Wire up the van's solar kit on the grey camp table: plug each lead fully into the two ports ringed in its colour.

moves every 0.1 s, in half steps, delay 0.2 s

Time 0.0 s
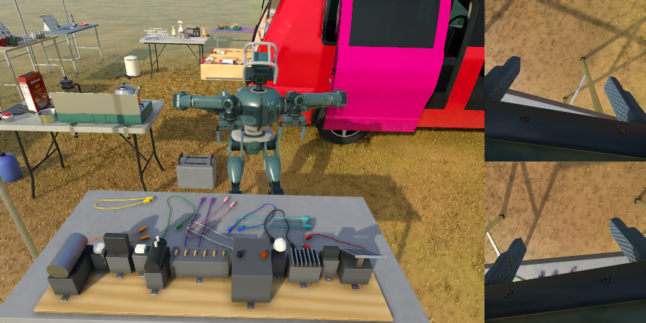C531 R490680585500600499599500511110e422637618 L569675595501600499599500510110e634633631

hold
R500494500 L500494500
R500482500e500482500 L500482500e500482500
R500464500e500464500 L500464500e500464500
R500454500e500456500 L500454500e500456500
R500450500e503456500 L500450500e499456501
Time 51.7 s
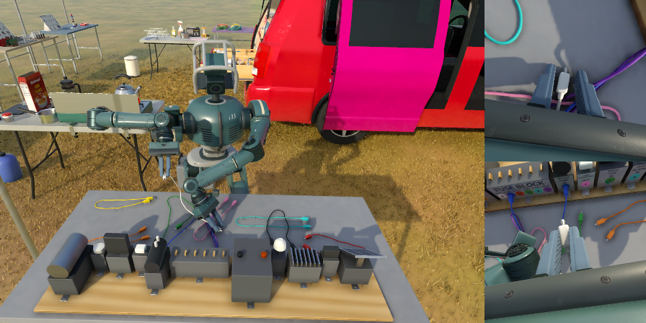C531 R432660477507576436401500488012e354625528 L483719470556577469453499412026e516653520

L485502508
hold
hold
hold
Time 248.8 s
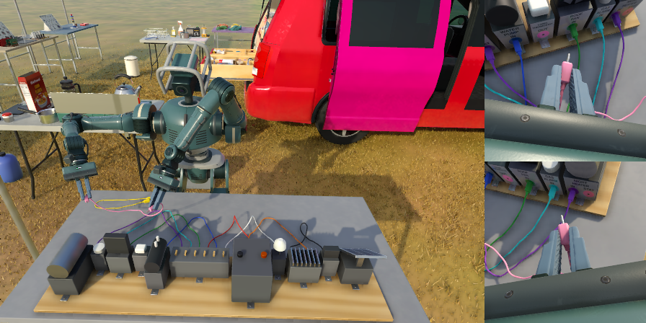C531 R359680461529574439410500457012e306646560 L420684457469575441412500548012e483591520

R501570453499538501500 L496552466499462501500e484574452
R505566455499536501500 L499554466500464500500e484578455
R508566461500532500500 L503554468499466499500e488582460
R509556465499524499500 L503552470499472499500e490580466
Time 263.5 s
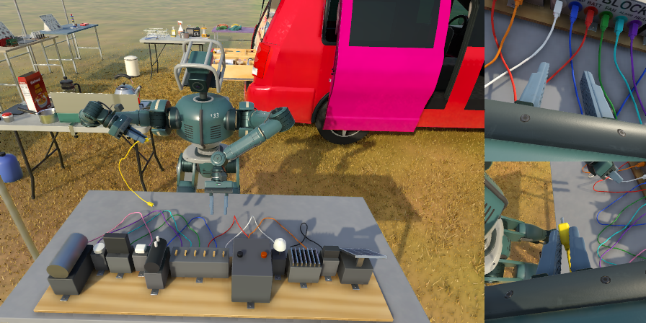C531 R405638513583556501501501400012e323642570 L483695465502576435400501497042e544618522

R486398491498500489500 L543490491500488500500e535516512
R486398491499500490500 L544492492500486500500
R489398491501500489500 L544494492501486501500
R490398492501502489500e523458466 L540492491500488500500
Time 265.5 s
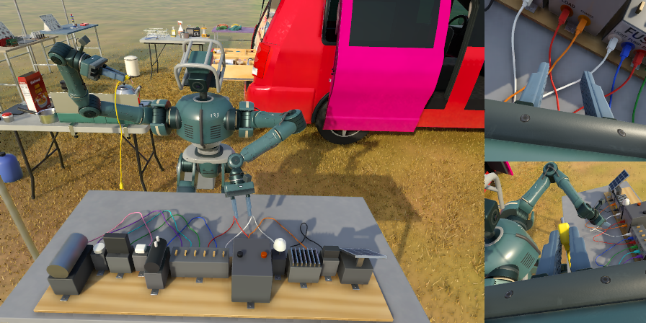C531 R399576508593536501500501400012e337619549 L506693460517577438404500473042e557623528

hold
hold
hold
hold
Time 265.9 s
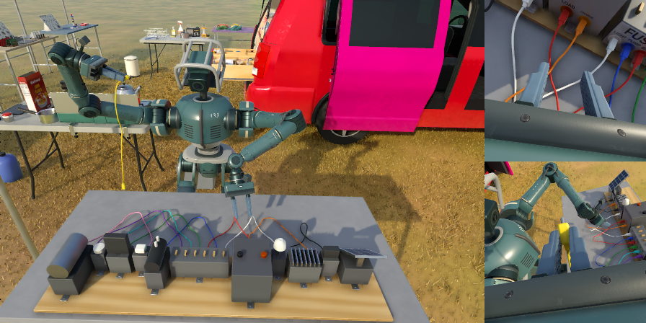C531 R399576508593536501500501400012e337619549 L506693460517577438404500473042e558623528

hold
hold
B500501501
B500504502
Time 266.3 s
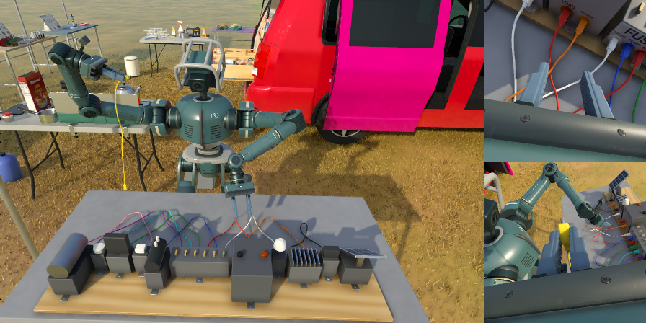C531 R399576508593536501500501400012e337619549 L506693460517577438404500473042e558623528

B501508503
B501512504
L500500500 B501515505
B500518506
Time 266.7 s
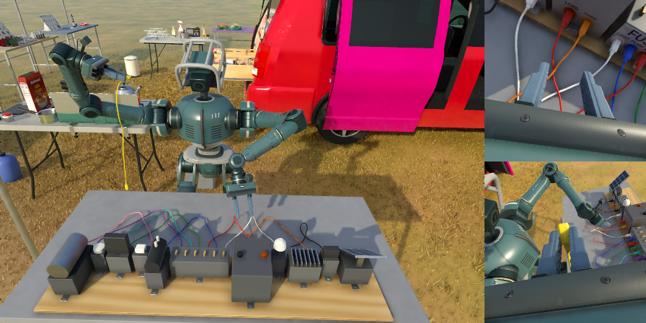C531 R401576508593535501501501400012e339619548 L509693460517576438404500473042e560623529

B500520507
B501523508
B501526509
B501528510
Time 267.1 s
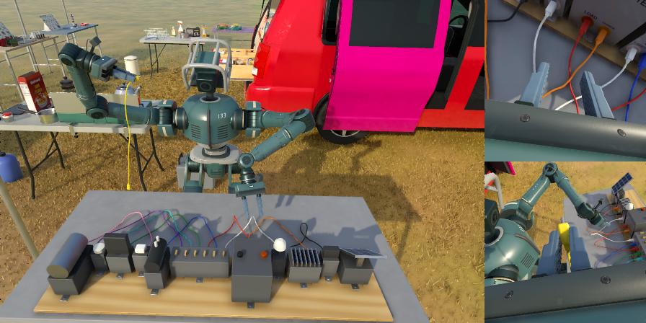C531 R410576507593536503503501400012e347619546 L519693461519577438404500471042e568623530

B501530511
B501532512
B501534513
B501536513
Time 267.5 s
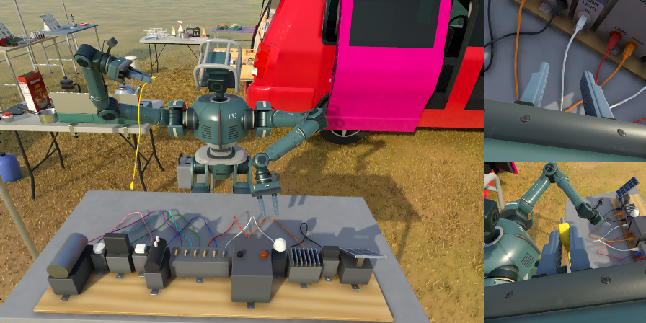C531 R425576505593536506506501400012e361619542 L535693462520576439405500468042e583623533

B501537513
B501538513
B501538514
B500538514
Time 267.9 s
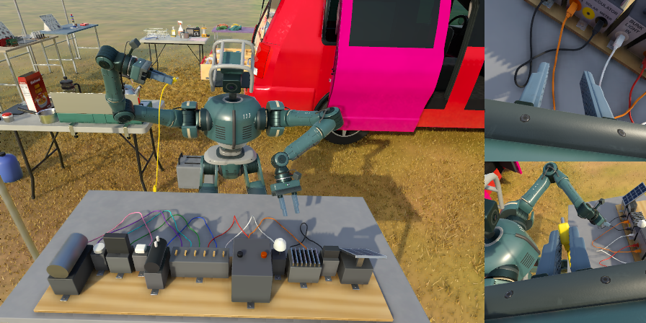C531 R445576503593536509510501400012e379619538 L557693465523577440407500464042e601623538

B500538514
B501538514
B501538514
B501537513
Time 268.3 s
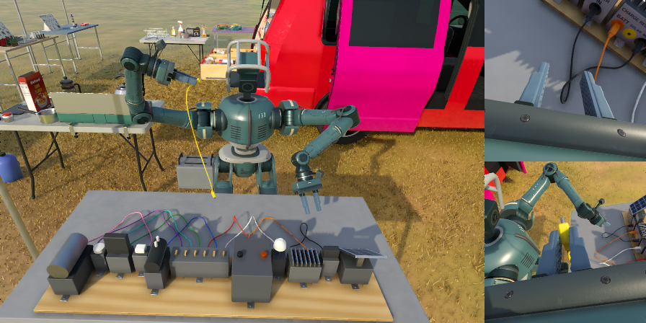C531 R466576503592536513514501401012e399619535 L579693469525577441408500460042e621623544

B501536512
B501534512
R500500500 B501533512
B501531512
